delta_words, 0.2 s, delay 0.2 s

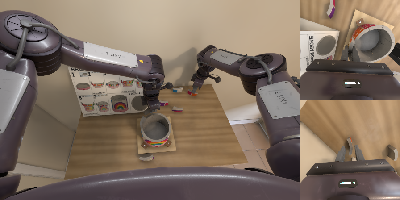R 290 646 526, -3 100 1, -44 0 -90, 30. L 4 562 328, -1 100 0, 31 0 -95, 10. Base. Camera 700, 0 82 57, 100 0 0

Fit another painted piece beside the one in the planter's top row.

R left 3 near 2 L left 2 down 1 near 2 close 10 B500500500
